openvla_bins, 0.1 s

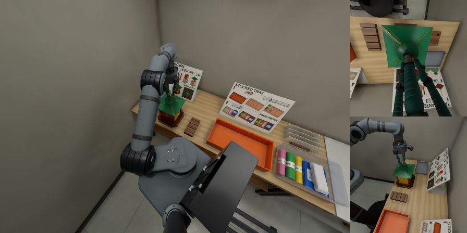R -37 -154 833, -1 56 83, -97 21 -15, 37. Camera 882, 0 -56 -83

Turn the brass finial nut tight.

128 128 128 128 107 93 73
